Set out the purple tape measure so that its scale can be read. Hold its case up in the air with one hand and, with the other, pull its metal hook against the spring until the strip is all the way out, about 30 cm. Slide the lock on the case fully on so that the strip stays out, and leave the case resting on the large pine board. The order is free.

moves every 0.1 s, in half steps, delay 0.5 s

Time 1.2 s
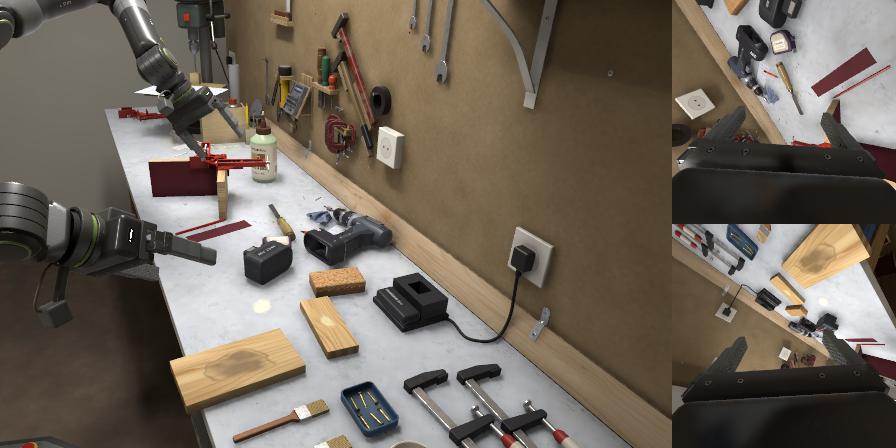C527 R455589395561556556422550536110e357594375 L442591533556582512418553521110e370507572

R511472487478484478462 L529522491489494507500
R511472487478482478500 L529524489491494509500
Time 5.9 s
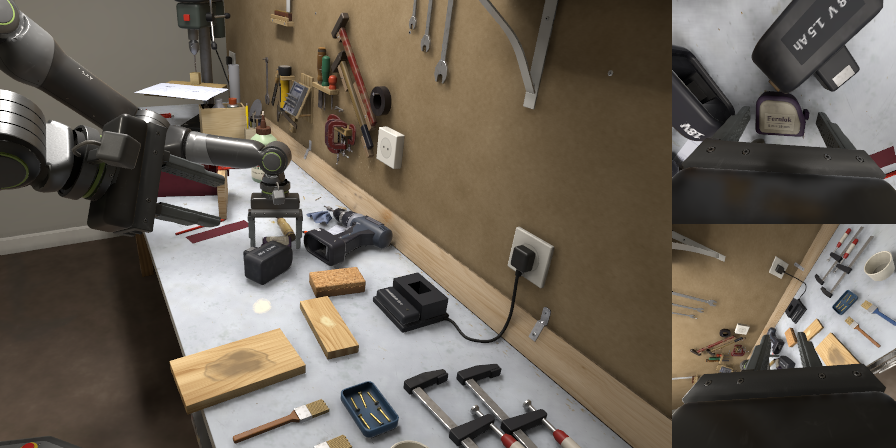C527 R471559382570547554498576436038e373576358 L473648513501600491400500490096e399583521

hold
L496496498500500500494
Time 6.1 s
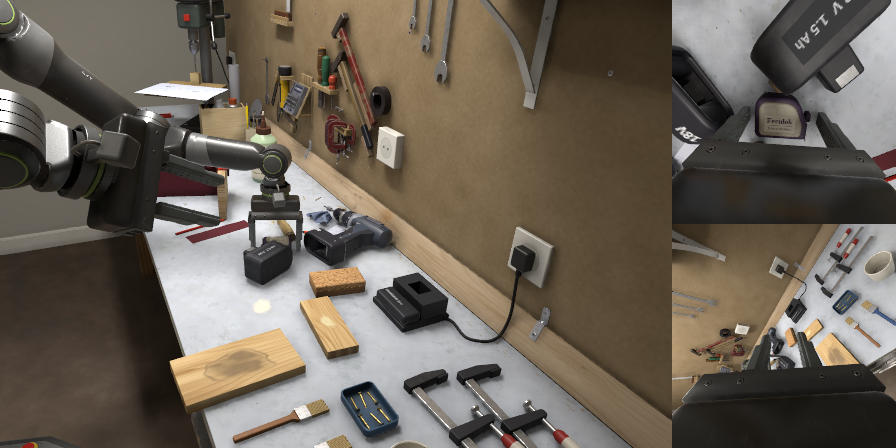C527 R471559382570547554498576436038e373576358 L473649513501600491400500490096e400583521

hold
L498496500500500500494
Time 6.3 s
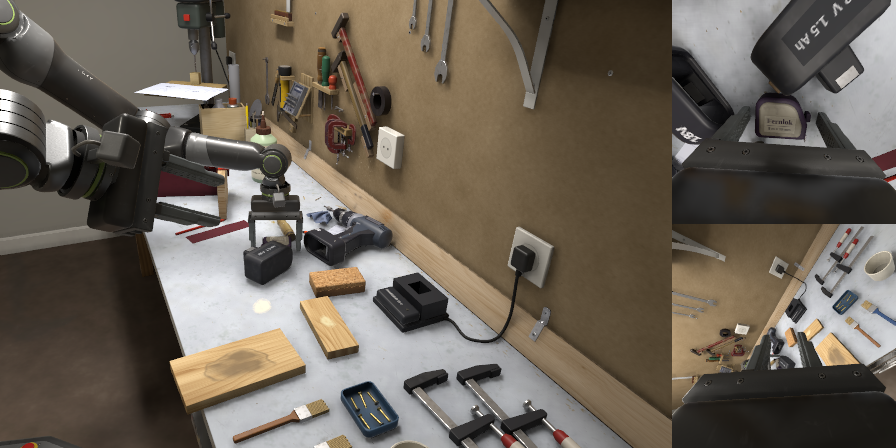C527 R471559382570547554498576436038e373576358 L473649513501600491400500490096e400583521

hold
L496496500500500498494
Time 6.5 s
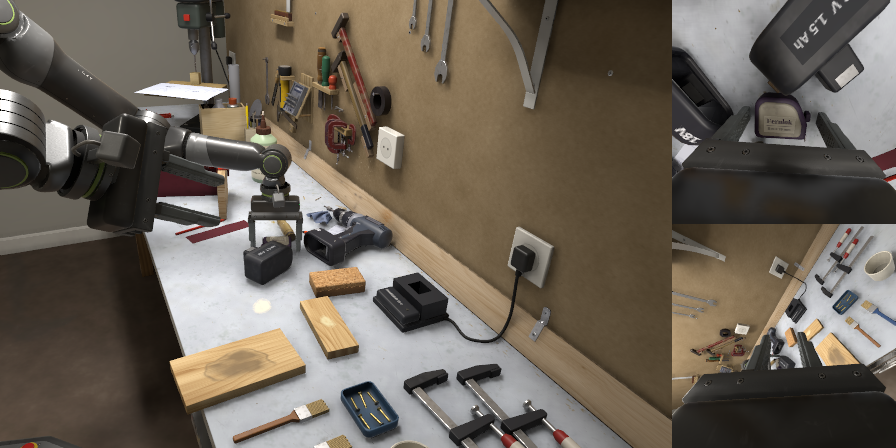C527 R471559382570547554498577436038e373576358 L473649513501600491400500491091e400583521

hold
L496498498500498500494
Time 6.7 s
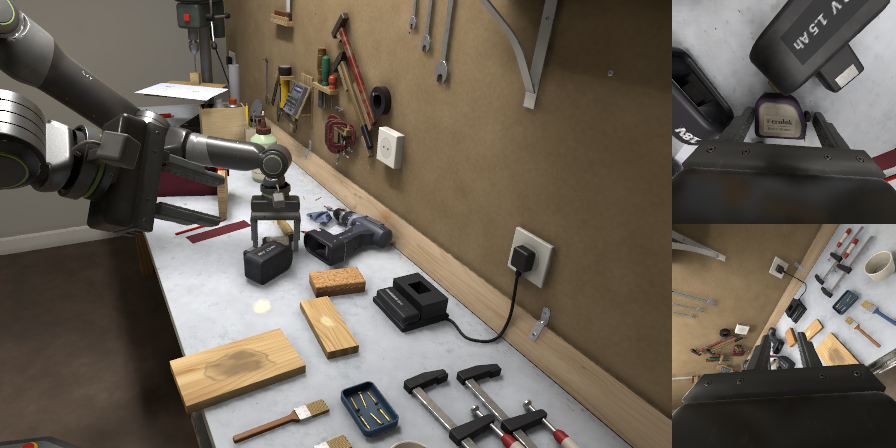C527 R471559382570547554498576436038e373576358 L473649513500600491400500491085e400583521

hold
hold
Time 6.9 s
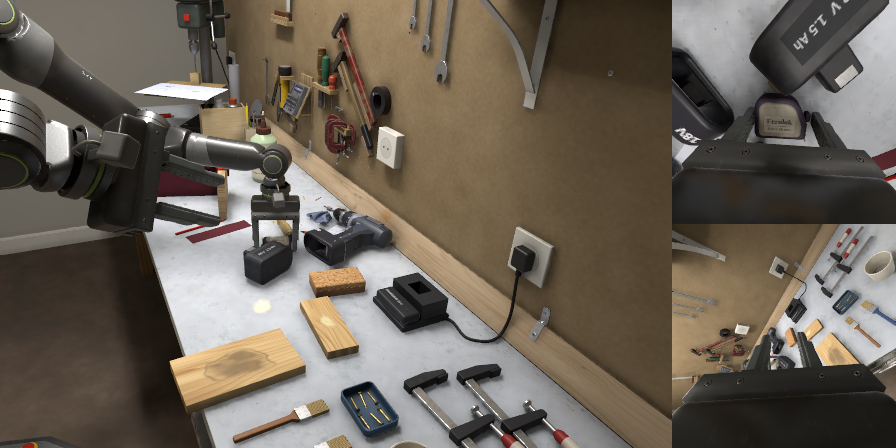C527 R471559382570547554498577436038e373576358 L473649513500600491400499491079e400583521

hold
L496498500
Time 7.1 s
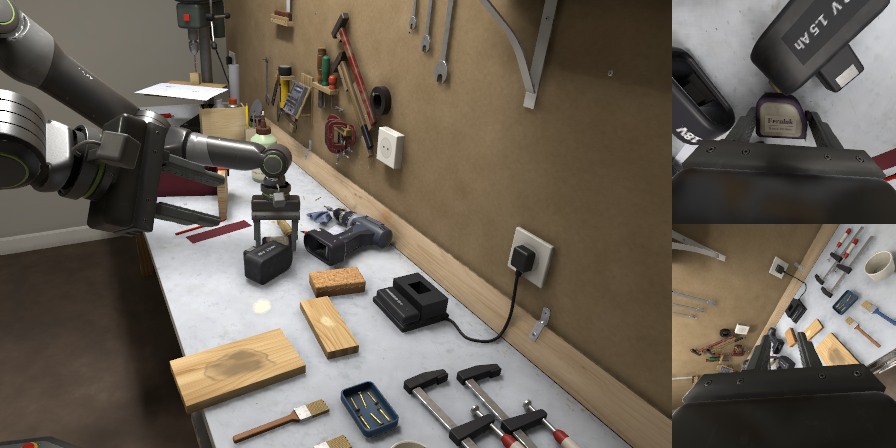C527 R471559382570547554498576436038e373576358 L473649513501600491400500491073e399583521

hold
hold
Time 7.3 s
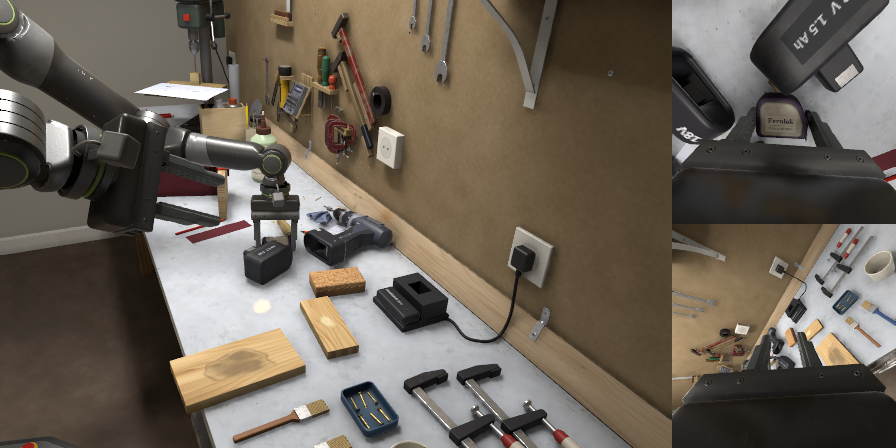C527 R471559382570547554498576436038e373576358 L473649513501600491400500490072e399583521

L496474500
L496446498
L499418494
L497402486500496502500
L502408460495486506500
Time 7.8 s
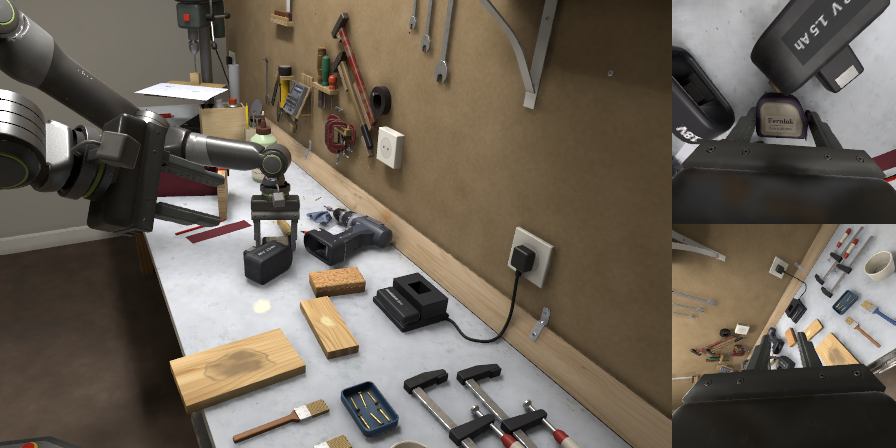C527 R471559382570547554498577436038e373576358 L473649513501600491400500490072e399583521

L507422432491476509500
L510434417489470511500
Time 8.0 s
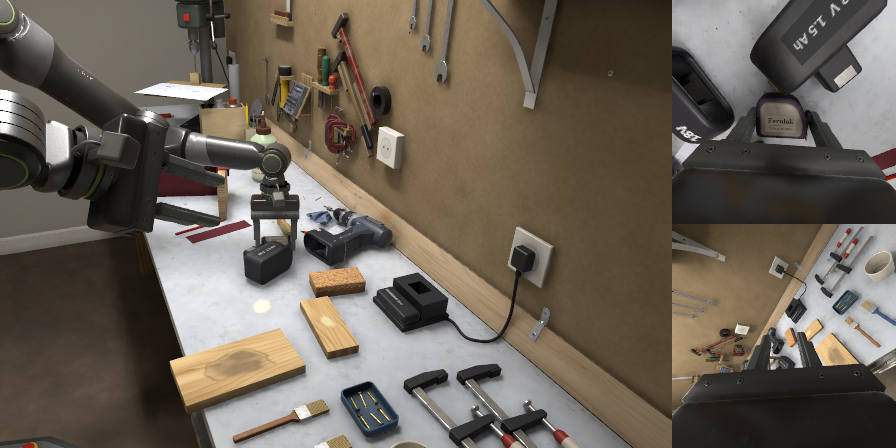C527 R471559382570547554498576436038e373576358 L473645513501600491400500490072e399583523

L511444413487470513500
L511448415487470513500
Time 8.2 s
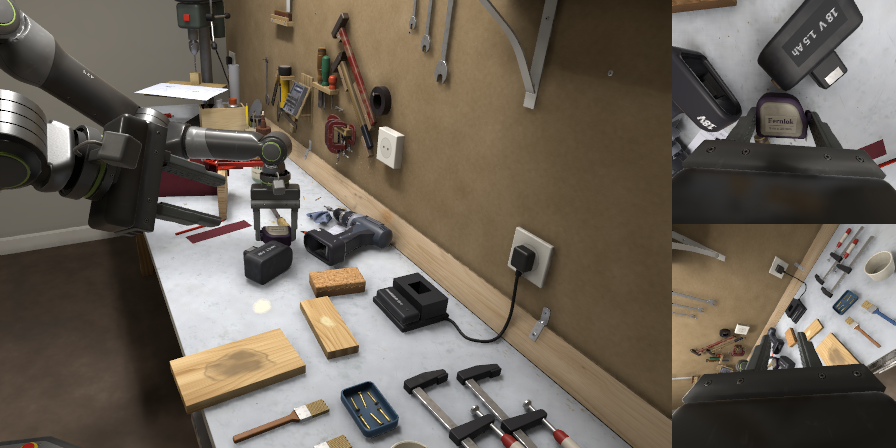C527 R471559382570547554498576436038e373576358 L473639512501600491400500490072e399582524

L511452415489468511500
L511454415489468511500
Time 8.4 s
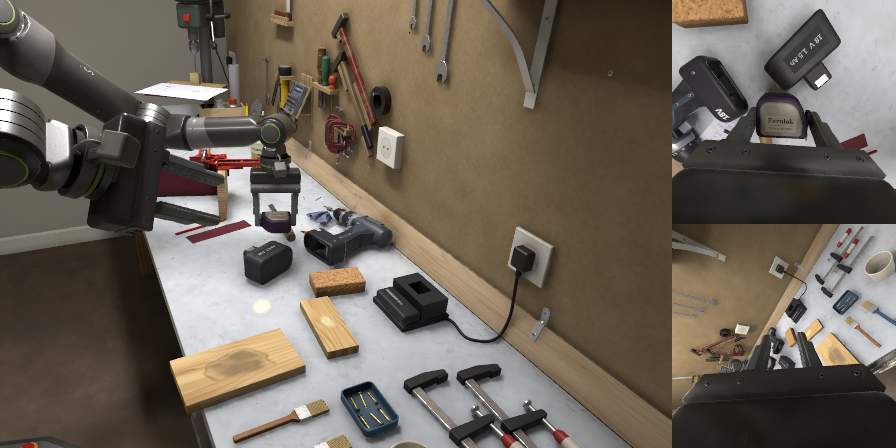C527 R471559382570547554498576436038e373576358 L474627507499599489402497483072e403579523

L509456414487470511500
L511458413487470511500
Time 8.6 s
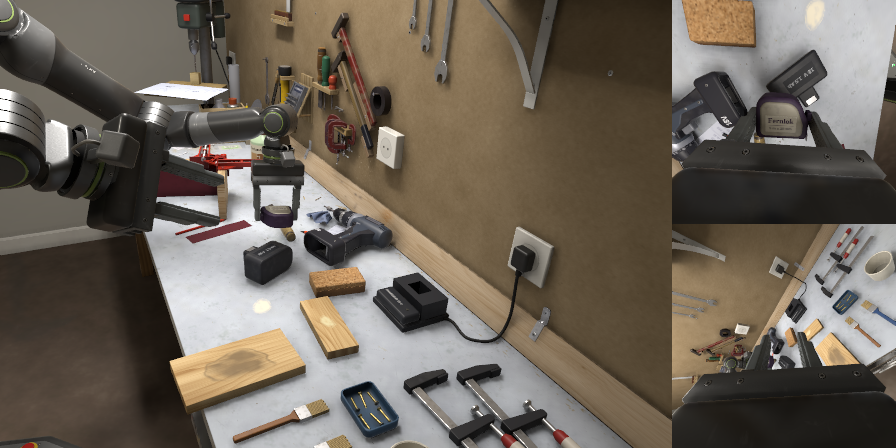C527 R471559382570547554498576436038e373576358 L475622500497599485404493474072e405578521

L511460415489468513500
L511460415489468513500
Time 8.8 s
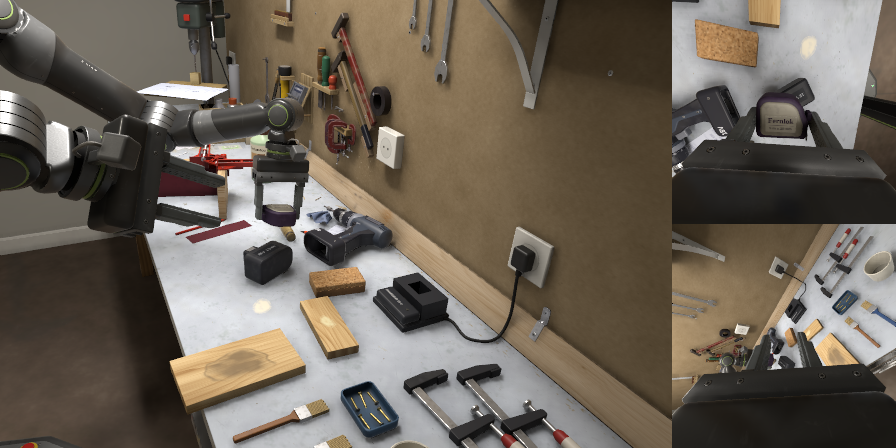C527 R471559382570547554498577436038e373576358 L477615488494598479409486461072e410576513

L511460415487470511500
L511460415487470511500
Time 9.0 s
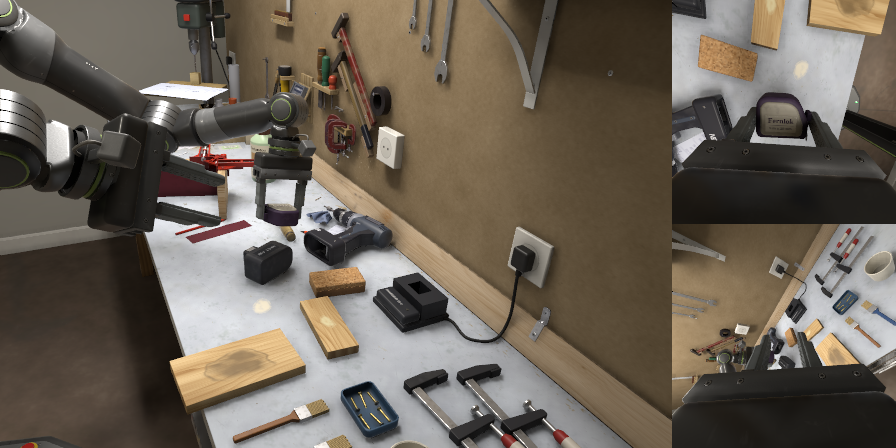C527 R471559382570547554498576436038e373576358 L479611478492596474416480451072e413574508

L511460415489468511500
L513458415489468511500
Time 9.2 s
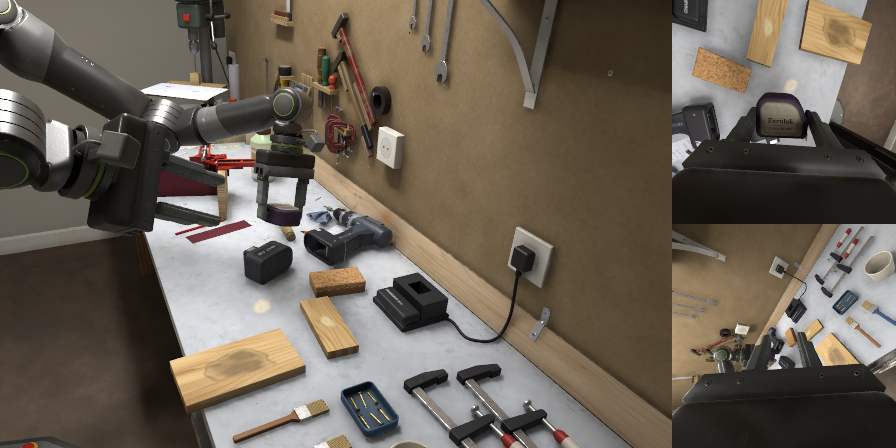C527 R471559382570547554498576436038e373576358 L480607469491594468423473442072e416572502

L513458415489468511500
L513460415487468511500
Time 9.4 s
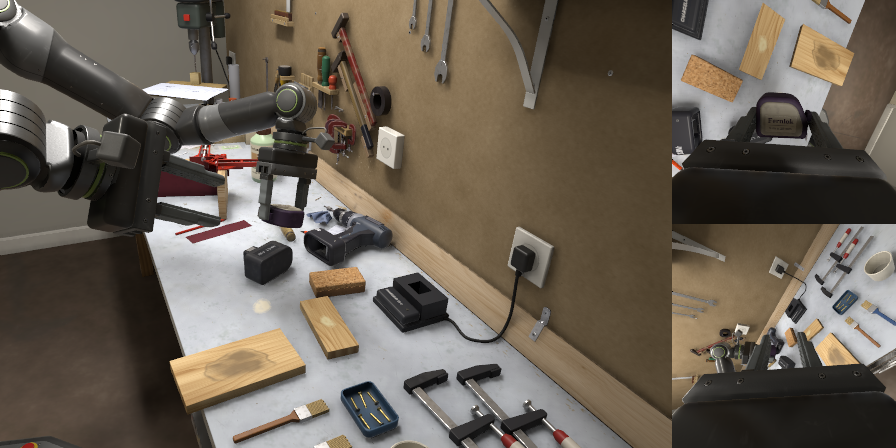C527 R471559382570547554498576436038e373576358 L482603460491592463432467434072e418570497

R498500500 L511460415487470511500
R505504507 L511458415487470511500
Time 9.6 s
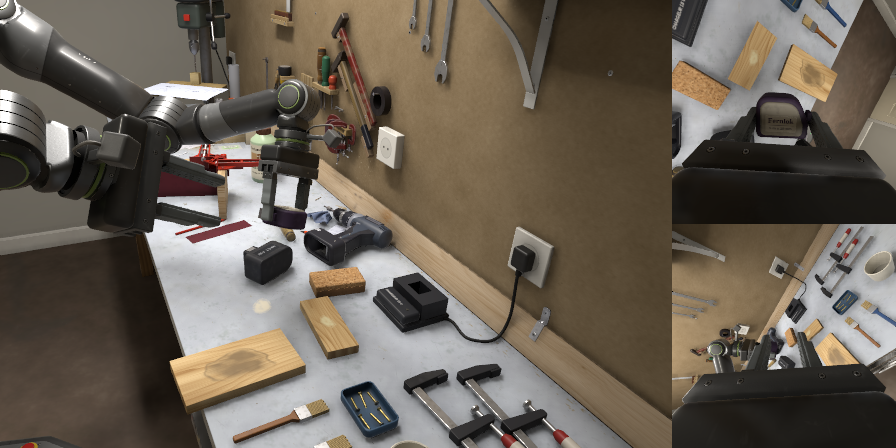C527 R471559382570547554498576436038e373576358 L484599450492590458442461428072e420567492

R515510516 L512460417489468511500
R526518525 L512460419489468511500
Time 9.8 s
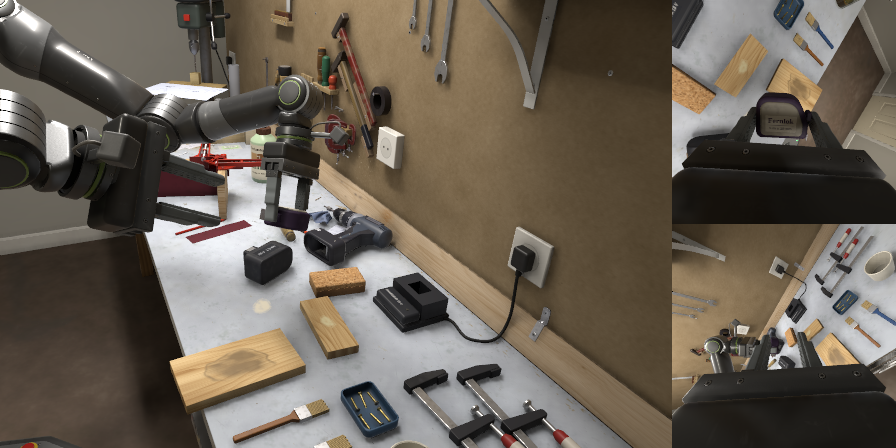C527 R471559382570547554498576436038e373576358 L486595441493588453453456424072e422565487

R533524529 L512460421489470511500
R529522527 L511466433489474509500
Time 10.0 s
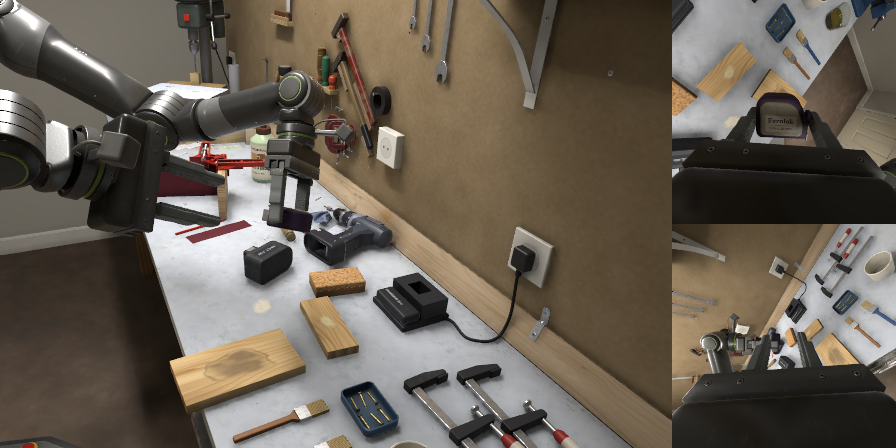C527 R471559382570547554498577436038e373576358 L487592433495586449462451421072e422563484

R522516522500500500500 L505472446491478507500
R515510516 L502478462494484503500
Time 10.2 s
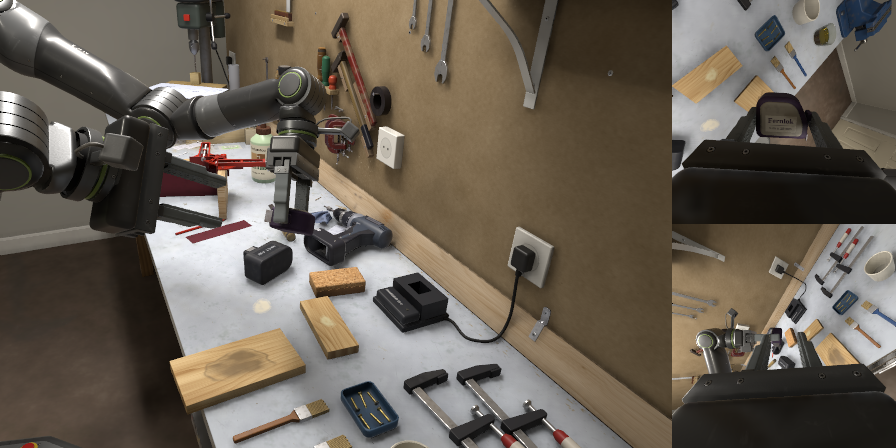C527 R472560382570547554498577436038e373576359 L489588424497583445473446420072e423560479

R509506511 L499484474496490502500
R503502506 L497490488498496502500
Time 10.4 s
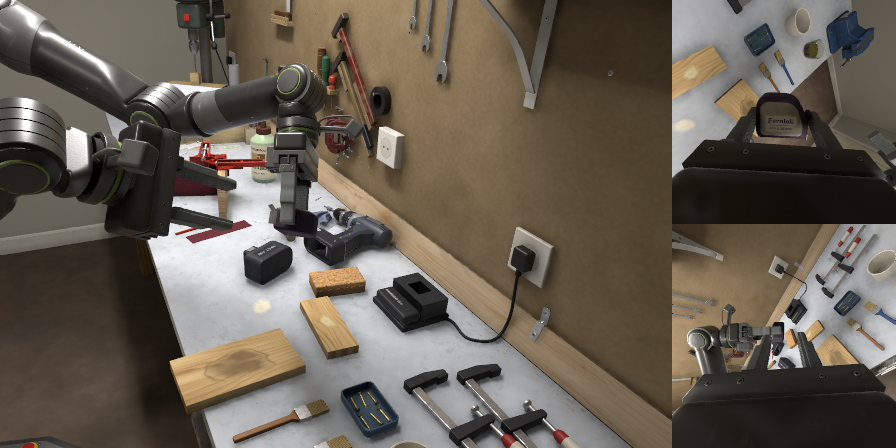C527 R476563386570547554498577436038e375575363 L492583412502580440489441420072e424555471

hold
hold
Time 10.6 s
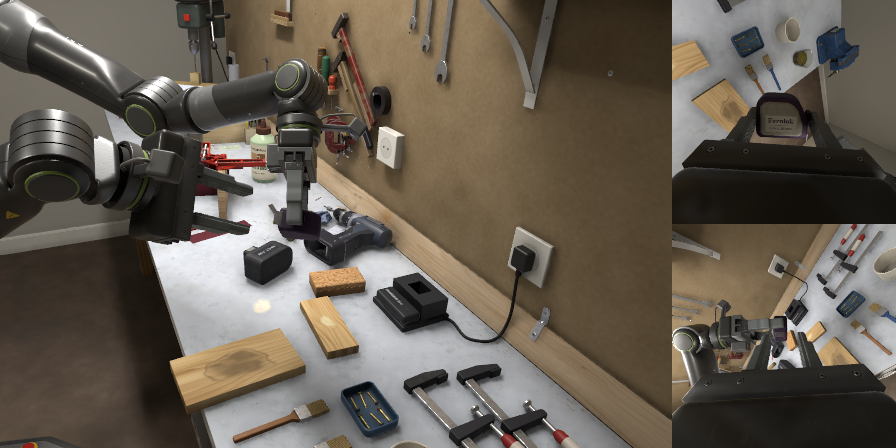C527 R479565388569547554498577436038e376574364 L493580406504579438497438421072e424554469

hold
hold
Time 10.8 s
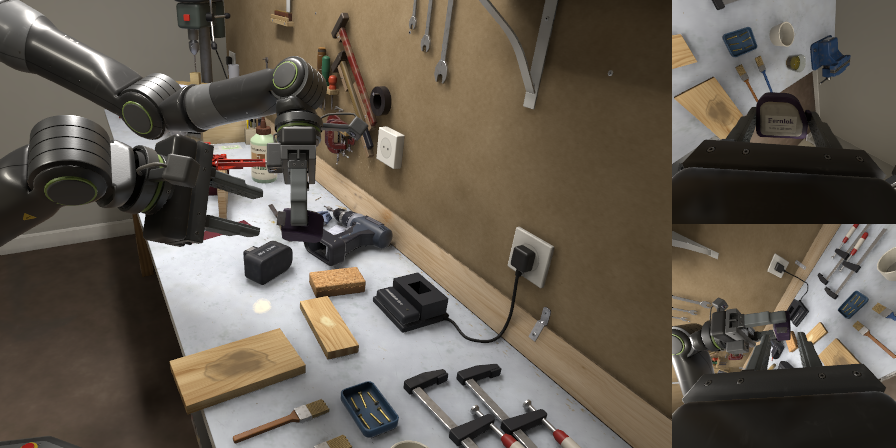C527 R481566390569547554498577436038e377573366 L494578401507577437504436423072e424552466

hold
L492496503
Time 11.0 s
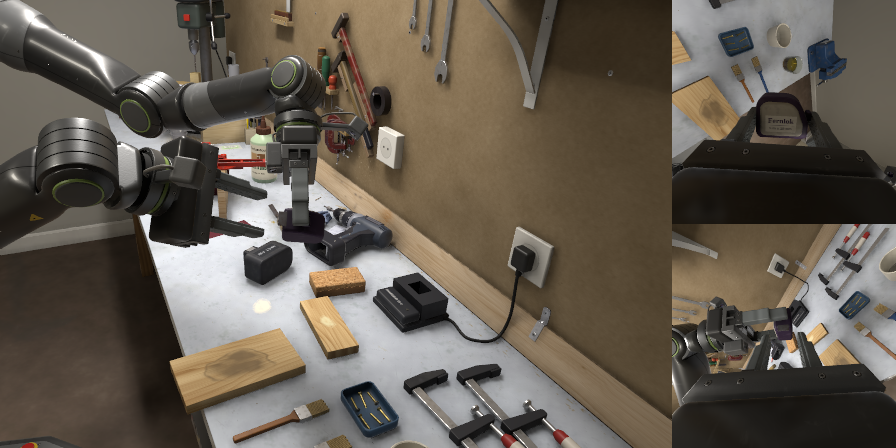C527 R482567391569547554498577436038e377573366 L494578400507577436505436423072e424551465

hold
L494496503
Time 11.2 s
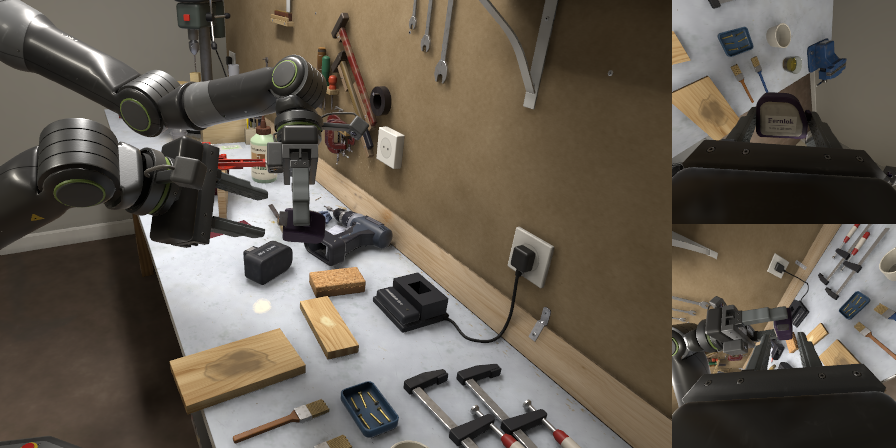C527 R482567391569547554498577436038e377573366 L494578400507577436505436423072e424551465

hold
hold
R503502506
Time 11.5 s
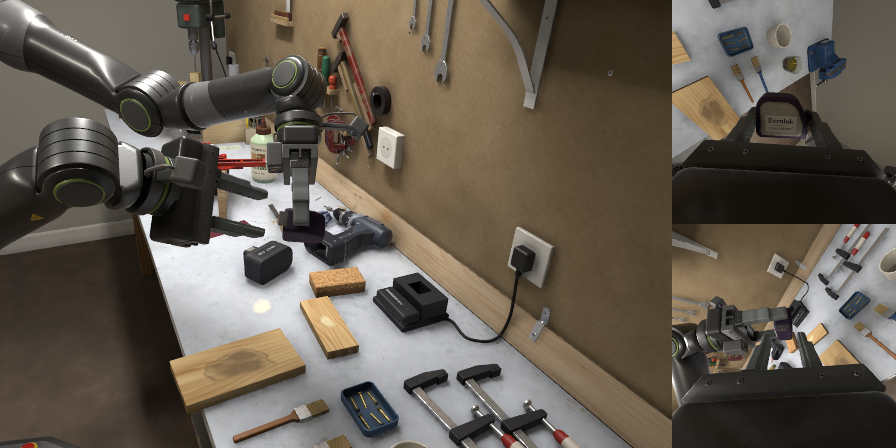C527 R482567391569547554498577436038e377573366 L494578400507577436505436423072e424551465

R511506511
R517510516
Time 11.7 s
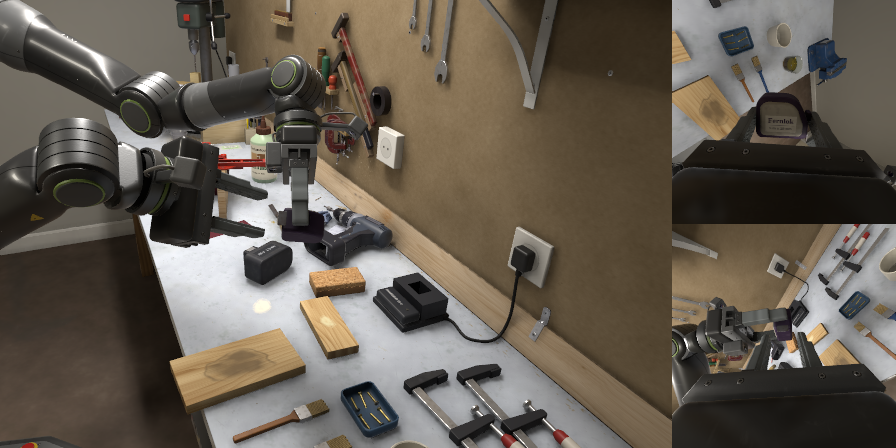C527 R482567391569547554498577436038e377573366 L494578400507577436505436423072e424551465

R520512516
R517510514
R509506511
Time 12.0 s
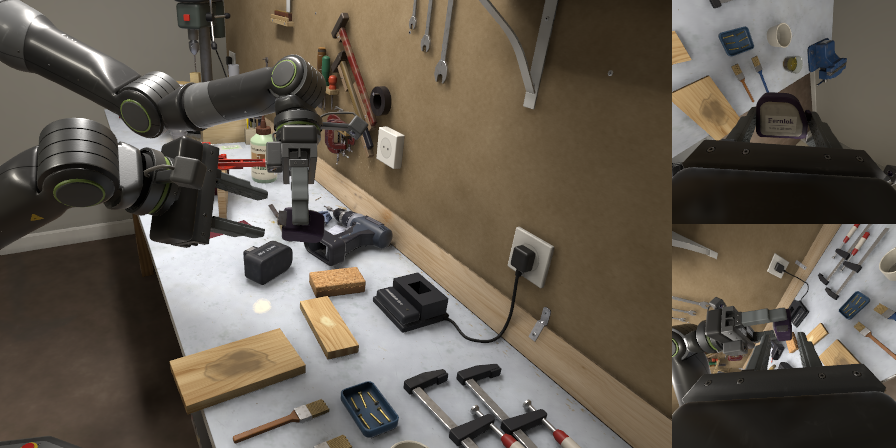C527 R482567391569547554498577436038e377573366 L494578400507577436505436423072e424551465

hold
R496498502
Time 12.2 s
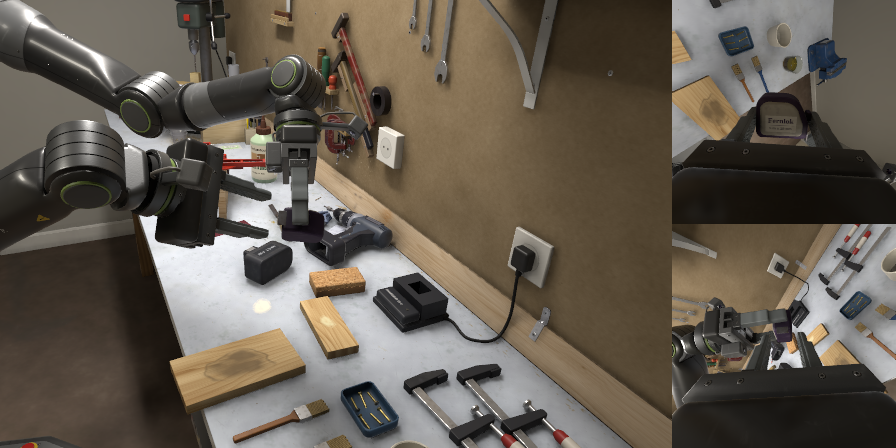C527 R484568392569547554498577436038e379572368 L494578400507577436505436423072e424551465

R496498500500500500462
R496498500
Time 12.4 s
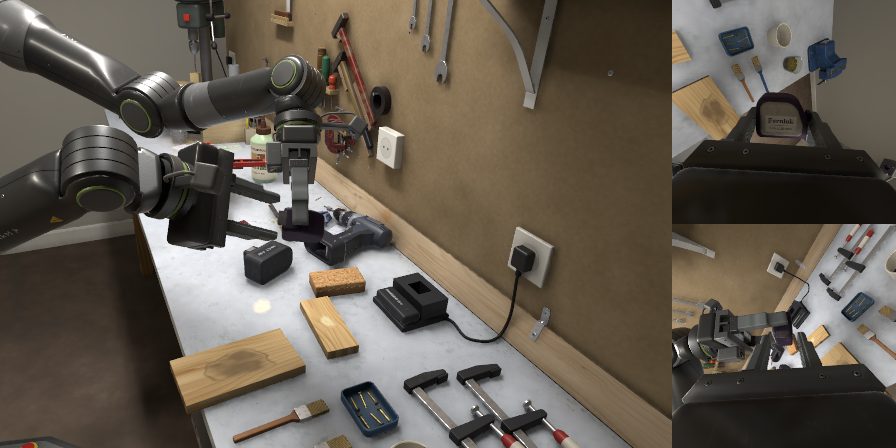C527 R486569394569547554498577436038e379571368 L494578400507577436505436423072e424551465

hold
hold
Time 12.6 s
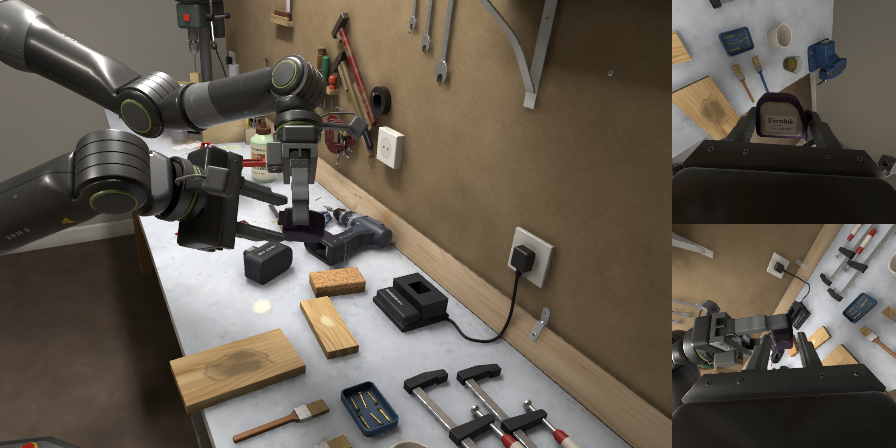C527 R488570395569547554498577436038e380570369 L494578400507577436505436423072e424551465

hold
hold
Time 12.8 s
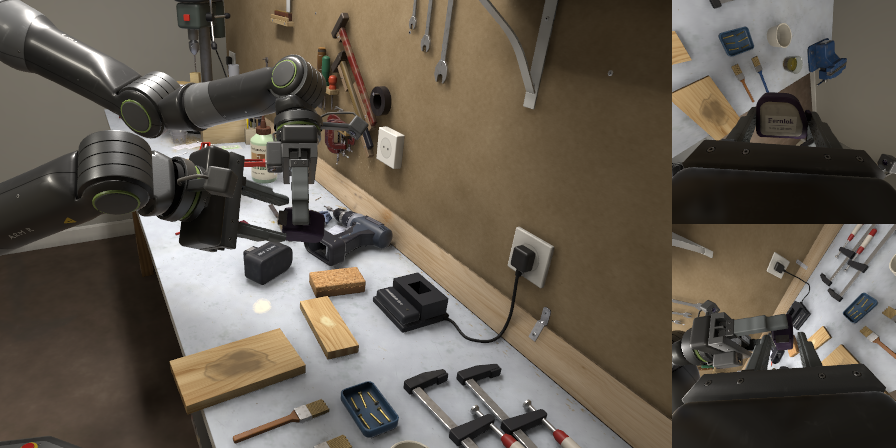C527 R488570395569547554498577436038e380569369 L494578400507577436505436423072e424551465

hold
hold
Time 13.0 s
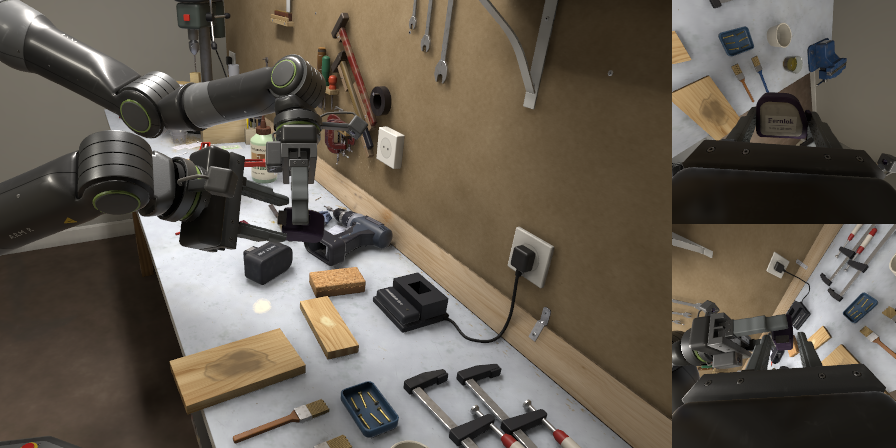C527 R488570395569547554498577436038e381569369 L494578400507577436505436423072e424551465

R497494492 L493500507
R498486484 L493504513
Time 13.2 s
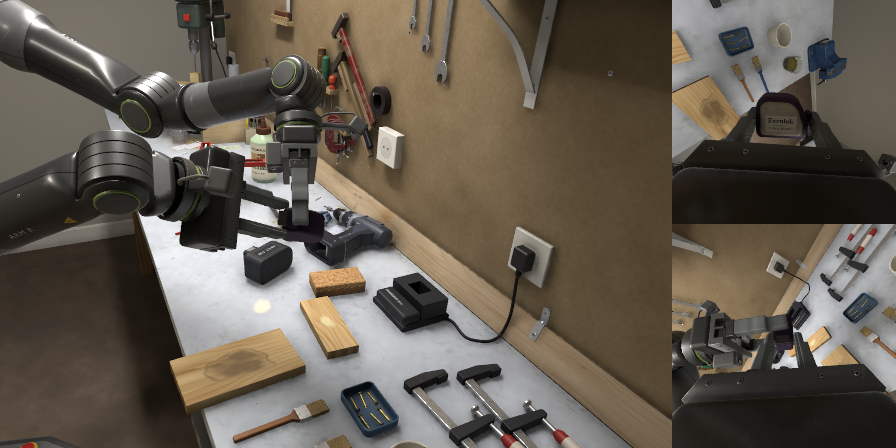C527 R488570395569547554498577436022e380569369 L494578400507577436505436423072e424551465

R499476472 L492510519
R499470466 L491514525
R500464458 L491520533
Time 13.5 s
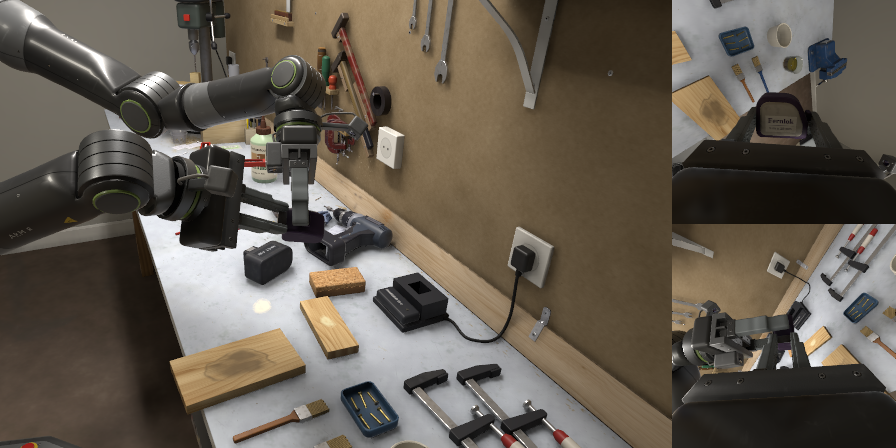C527 R488570395569547555498577436018e380569369 L494578400507577436505436423072e424551465

R501458452 L492522537
R501456448 L492524537
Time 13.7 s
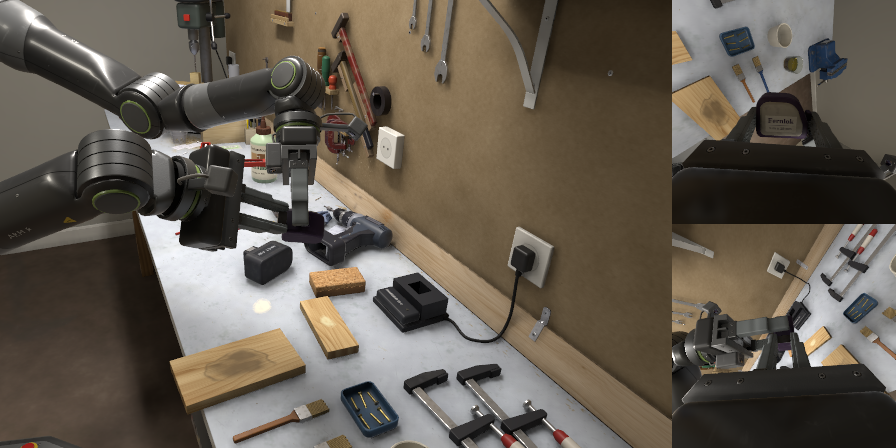C527 R488570394569547555499577436018e381569369 L494578401507577436505436423072e424552466

R501456448 L490526537
R501454448 L490526537
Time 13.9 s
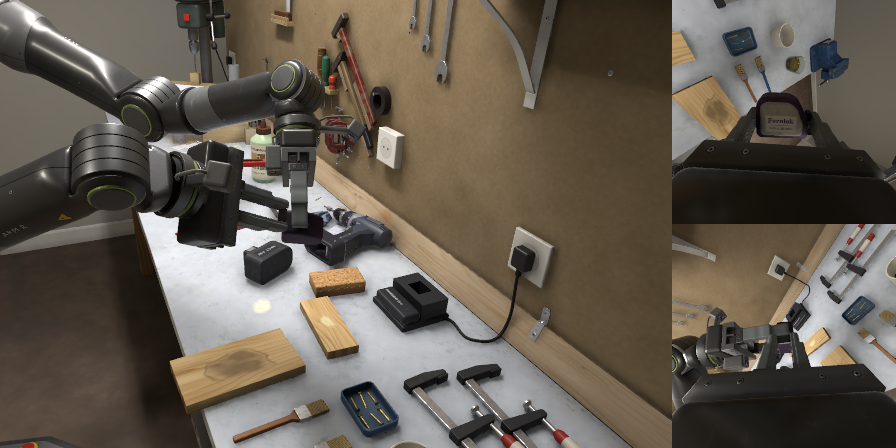C527 R489567391569547555499577436018e381568367 L494580403507577436505436423072e424554467

R501454448 L492524537
R499454448 L492524537
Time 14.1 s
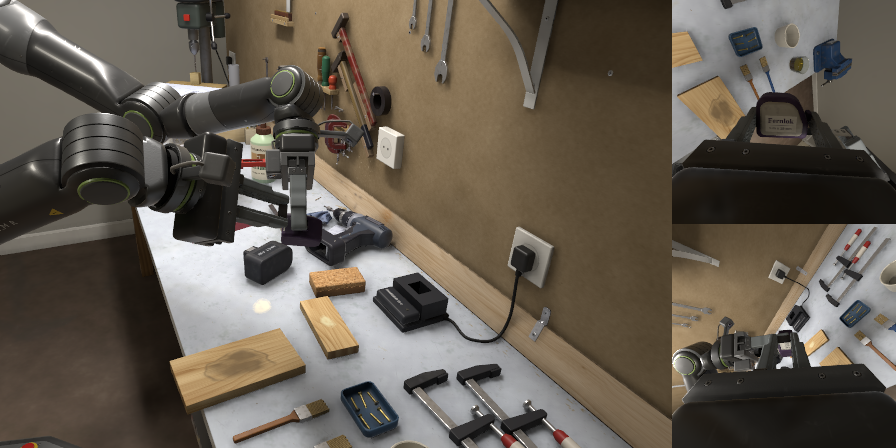C527 R490562385569547555498577436018e383563361 L493584407507577436505436423072e423558471

R499456450 L492524535
R500462458 L491522531
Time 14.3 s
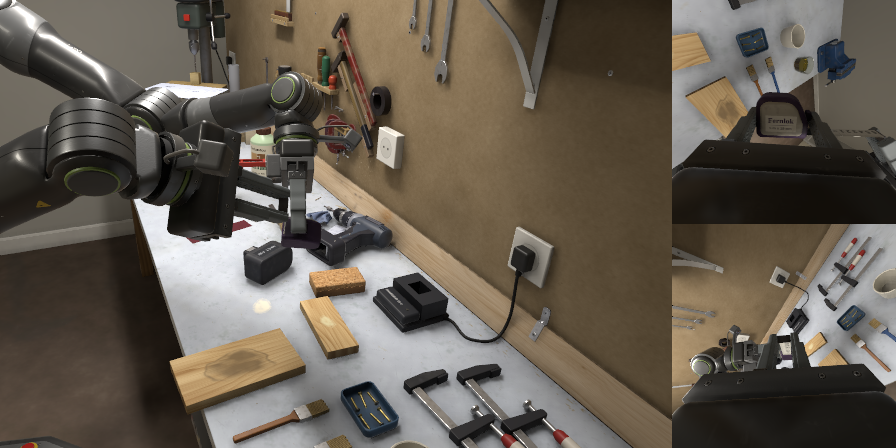C527 R490559381569547555498577436018e383561359 L493586410507577437505436423072e422559472

R499468466 L491516525
R497474474 L494512520
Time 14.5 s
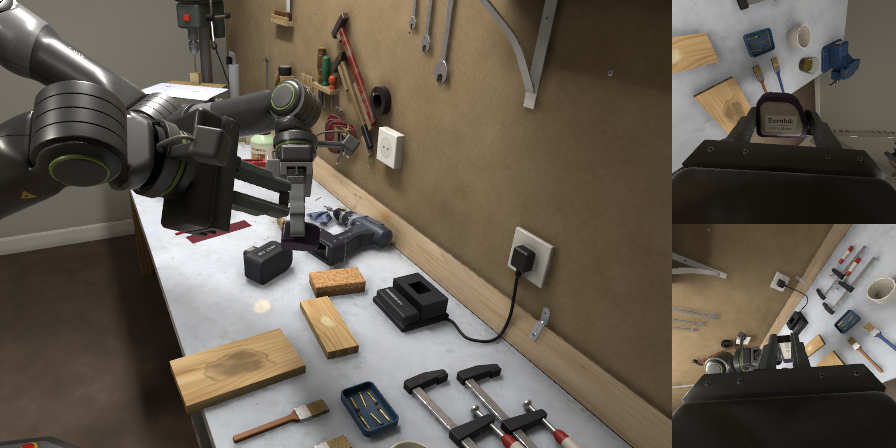C527 R491553374569547555498577436018e385555354 L492590415507577437505436423072e421564476

R496480481 L495506514
R495488485 L495504512
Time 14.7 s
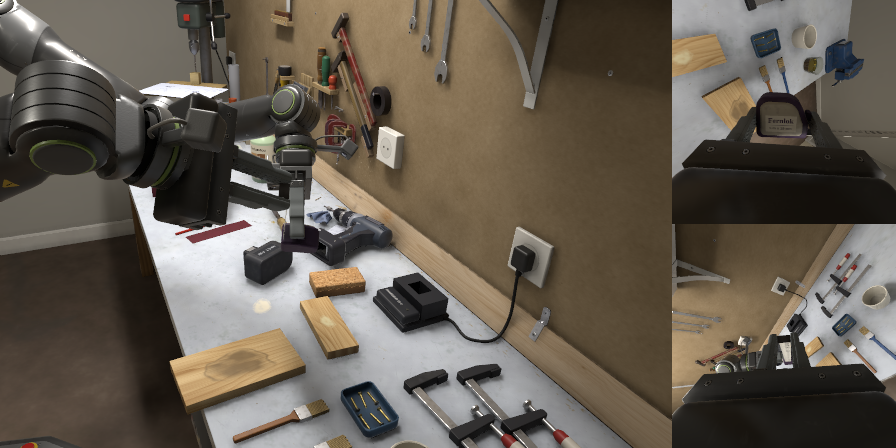C527 R491550370569547555498577436018e385553352 L492592418507577437505436423072e420565478

R495490489 L495502508
R494492495 L496500504
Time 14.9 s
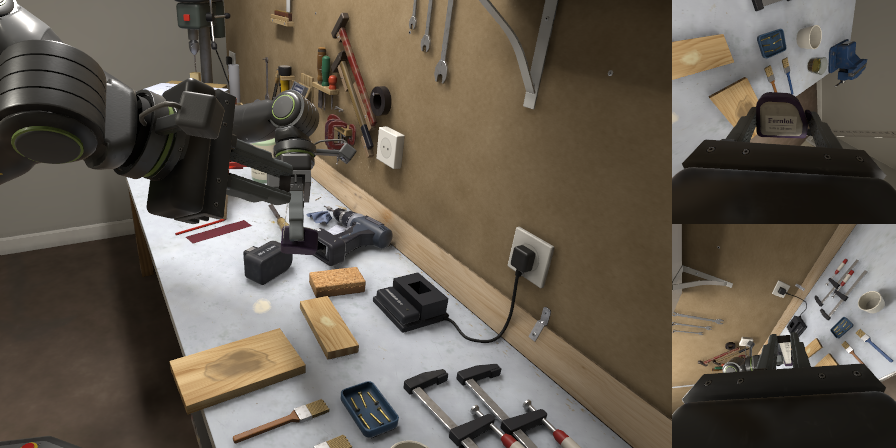C527 R492545365569547555498577436018e386546348 L491595422507577437505436423072e419568481

R494494497 L496498504
hold
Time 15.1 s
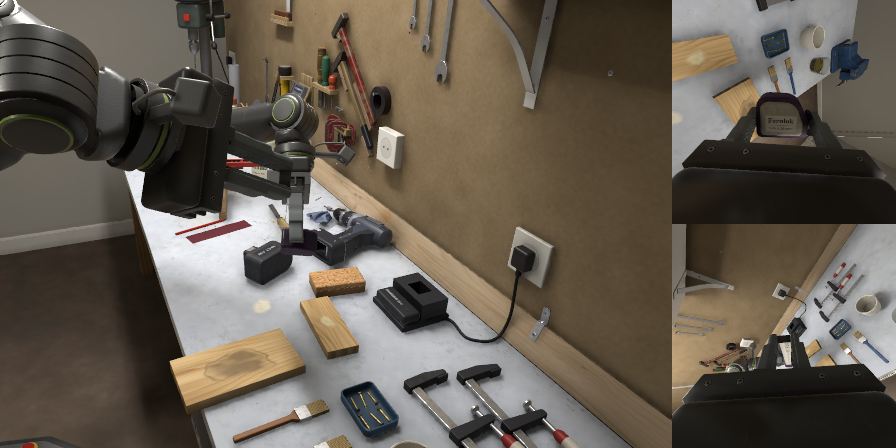C527 R492543363569547555498577436018e386544347 L491596423507577436505436423072e419569482

hold
hold
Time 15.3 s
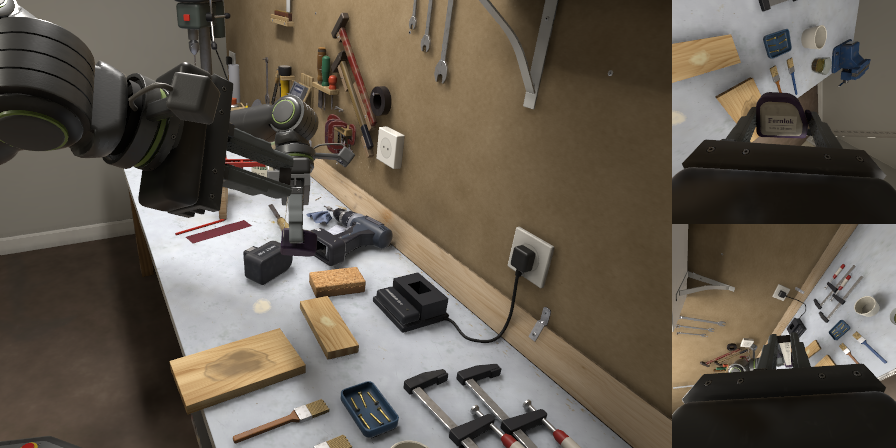C527 R492543361569547555498577436018e386543347 L491597424507577437505436423072e419569483

L496496502499492506506
L496496502499484512500
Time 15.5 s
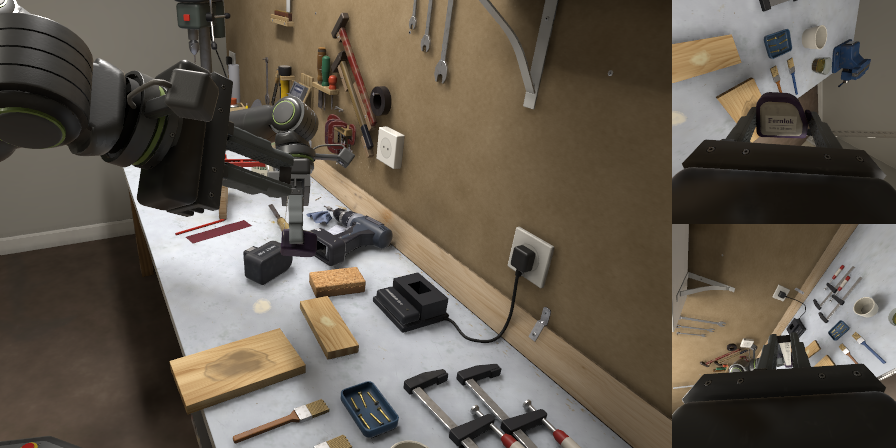C527 R492542361569547555498577436018e386543347 L491597424507577437505436423072e419569483

L496498502500480516500
L496498504500478518506
L496498504500480516506
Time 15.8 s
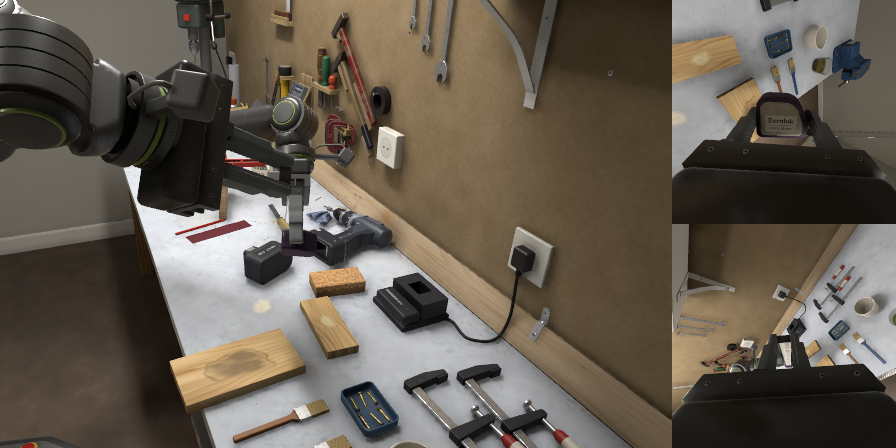C527 R492542361569547555498577436018e386543347 L491597424507577437505436423072e419569483

L496498502501484512506
hold
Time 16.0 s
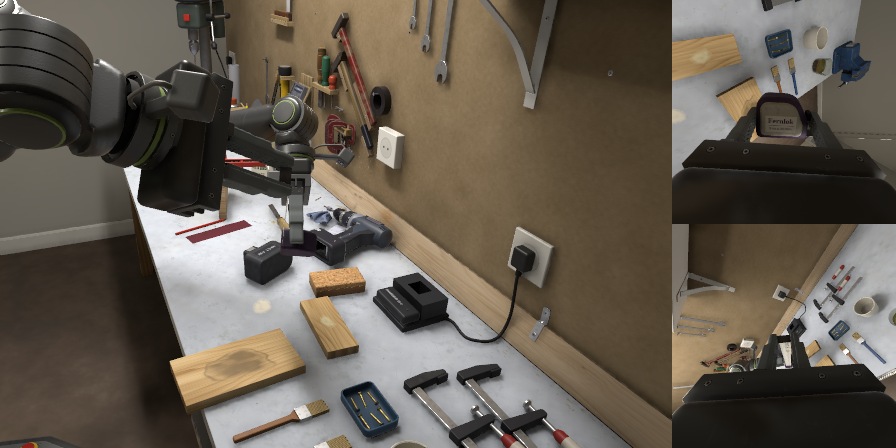C527 R492542361569547555498577436018e386543347 L491597424507577437510436424073e419569483

L496498502502496504506
hold
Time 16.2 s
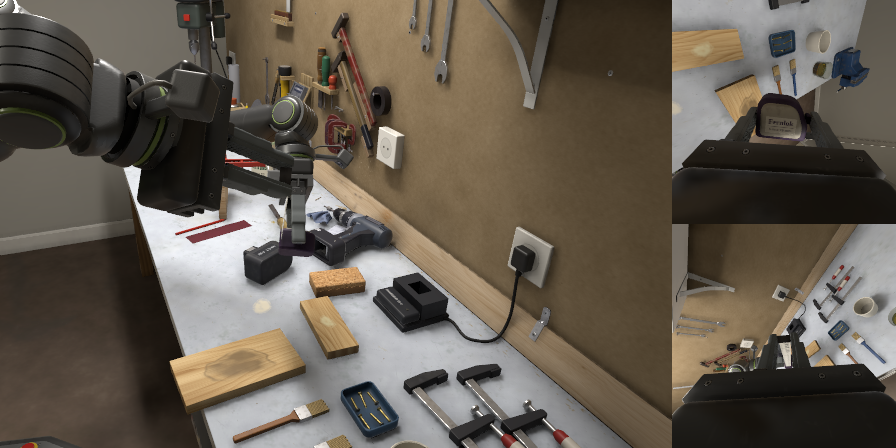C527 R492542361569547554498577436018e386543347 L491597424507577437517437424074e419569483

hold
L496496502500498500490
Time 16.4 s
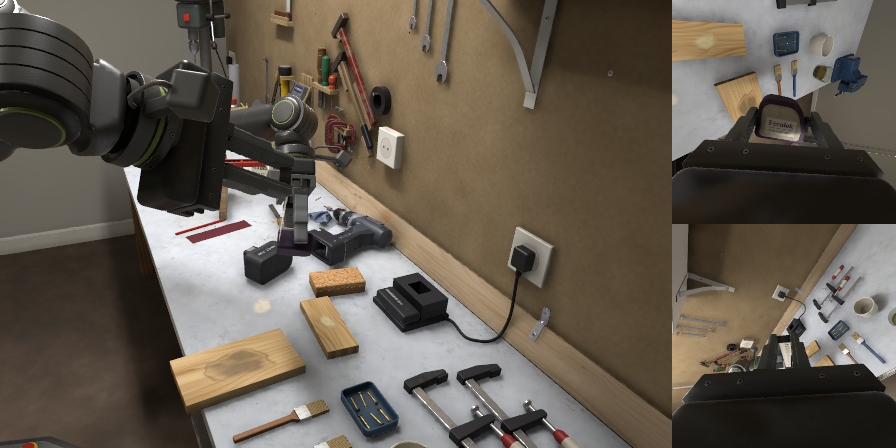C527 R492542361569547554498577436018e387543347 L491597424507578437524438426075e419569483

L496496502500500498500
R494496499 L498496500500504496500
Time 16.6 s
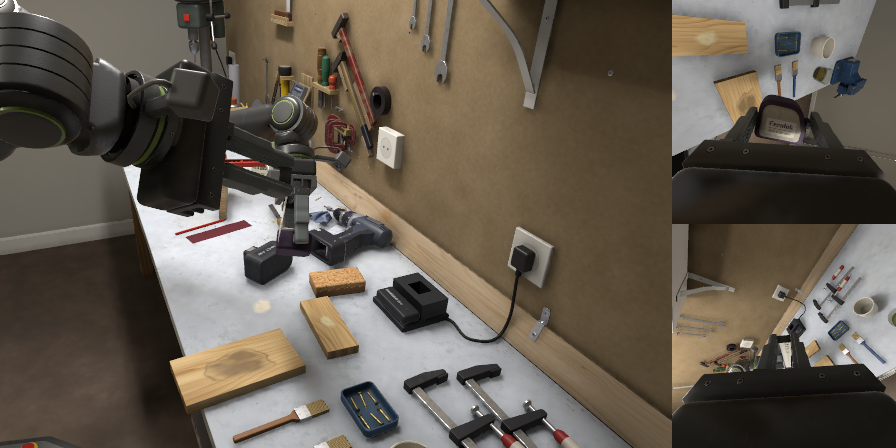C527 R492542361569548554498577436018e386543347 L491597424507578437527438426075e418569483

L496496500501508494500
L496496500501510492500
L496496500501510490500
